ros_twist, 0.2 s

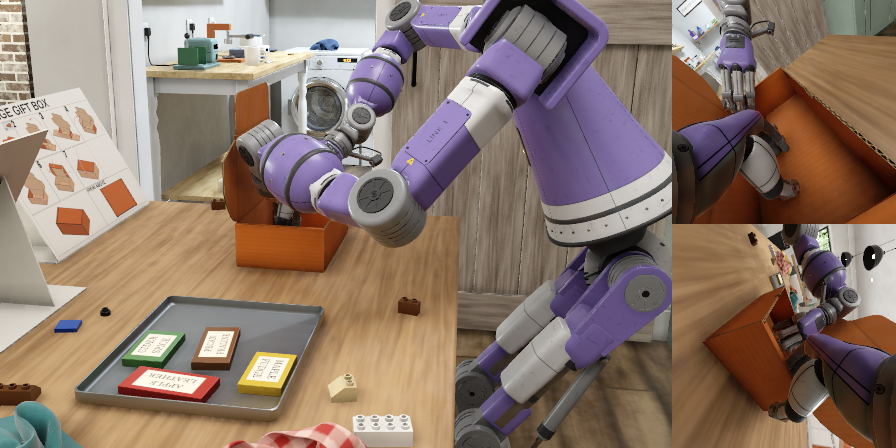R 478 -112 840, 59 12 -80, 5 98 18, 47, tips 15 16 124, 21 78 126, 4 78 125, -12 78 122. L 465 41 803, 0 6 -100, 5 100 6, 45, tips 15 -15 124, 21 -73 126, 4 -78 125, -12 -78 121. Base. Camera 164 1384 1248, 15 -95 -29, -99 -16 1

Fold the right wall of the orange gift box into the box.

right_twist: {linear: {x: -0.029, y: -0.067, z: 0.177}, angular: {x: 0.29, y: 0.51, z: -0.17}}
right_gripper: {position: 0.051}
right_thumb: {thumb_x: 0.000, thumb_y: 0.000, thumb_z: 0.000}
right_index: {index_x: 0.000, index_y: 0.000, index_z: 0.000}
right_middle: {middle_x: 0.000, middle_y: 0.000, middle_z: 0.000}
right_ring: {ring_x: 0.000, ring_y: 0.000, ring_z: 0.000}
left_twist: {linear: {x: 0.000, y: 0.005, z: 0.179}, angular: {x: 0.00, y: 0.00, z: 0.00}}
left_gripper: {position: 0.045}
left_thumb: {thumb_x: 0.000, thumb_y: 0.000, thumb_z: 0.000}
left_index: {index_x: -0.002, index_y: -0.015, index_z: 0.001}
left_middle: {middle_x: 0.000, middle_y: 0.000, middle_z: 0.000}
left_ring: {ring_x: 0.000, ring_y: 0.000, ring_z: 0.000}
cmd_vel: {linear: {x: 0.000, y: 0.000}, angular: {z: 0.00}}
